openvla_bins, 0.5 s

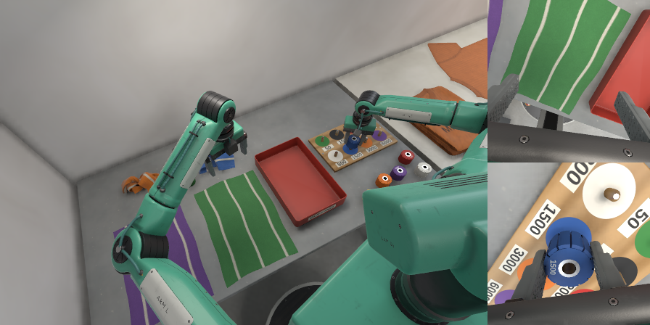R 460 -89 1120, 8 59 80, -96 -17 23, 48. L -47 -5 804, 9 59 80, 77 -55 32, 110. Base. Camera 957, -9 -59 -80

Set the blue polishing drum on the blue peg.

130 138 142 128 128 128 77 128 128 128 128 128 128 255 128 128 128
